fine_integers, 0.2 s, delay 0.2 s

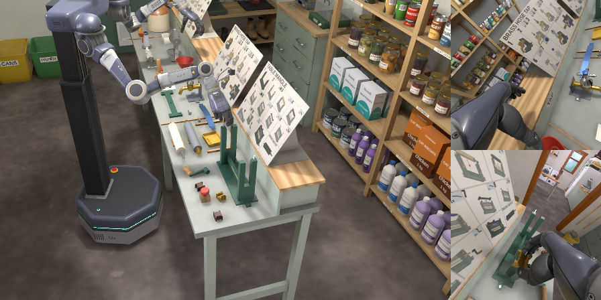R 678 -362 246, 21 10 -97, 38 -93 -1, 24, tips 15 27 125, 24 66 125, 7 67 125, -10 43 56, -22 42 51. L 432 437 319, 0 0 -100, -97 26 0, 96, tips 15 12 123, 21 -106 124, 4 -106 125, -13 -107 122, -28 -104 102. Base. Camera 721 -1876 1243, -3 79 -61, 100 5 2
67822,-36198,24597,-30099,-5920,-3504,2428,1460,2749,12450,2358,6644,12526,653,6711,12523,-976,4330,5579,-2194,4189,5099,43169,43710,31915,-19082,24936,-32,9600,1507,1199,12309,2109,-10566,12423,400,-10619,12530,-1253,-10691,12154,-2813,-10437,10222,0,0,0

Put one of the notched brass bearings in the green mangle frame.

68182,-36854,23836,-30215,-5259,-3688,987,1584,4159,12105,2269,5901,12324,620,6062,12319,-984,4352,5559,-2163,4193,5110,43130,43726,31900,-19080,24934,-56,9600,1506,1198,12309,2109,-10565,12424,400,-10619,12530,-1253,-10690,12154,-2813,-10437,10222,-18,20,1
